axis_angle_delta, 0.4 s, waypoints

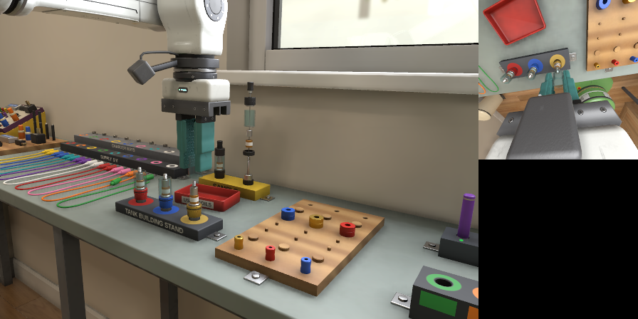R 658 331 113, -1 0 -100, 7 -100 0, 21. Base. Camera 277 -80 246, 74 63 -23, 65 -76 2

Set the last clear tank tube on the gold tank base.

position: -0.1 0.2 -0.5; rotation: 0.88 0.40 0.25 0.1; gripper: 1.8
base: 0.0 0.0 0.0
